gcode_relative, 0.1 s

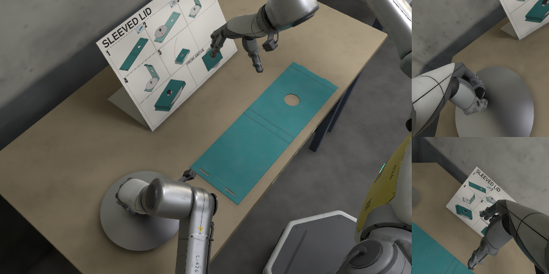R 556 -81 1044, 0 0 -100, 100 0 0, 104, tips 9 -10 133, 25 112 135, 7 113 135, -11 113 131. L 599 295 836, 0 0 -100, -100 0 0, 18, tips 16 -34 133, 25 -68 135, 7 -68 135, -11 -63 131. Base. Camera 267 529 1750, 28 -45 -85, -85 -53 0

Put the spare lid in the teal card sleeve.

T2 G91 G1 X-0.6 Y-0.3 Z5.8 A0.0 B0.0 C0.0 S3.5
